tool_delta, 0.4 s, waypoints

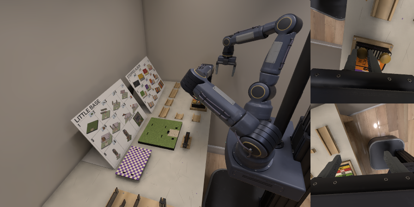R 464 493 1132, 0 100 0, 86 0 -51, 98. L 279 605 950, 0 100 1, -98 0 18, 24. Camera 667, -4 53 85, 100 7 0

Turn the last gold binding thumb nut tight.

R500500500500500500501 L500500500500500500515
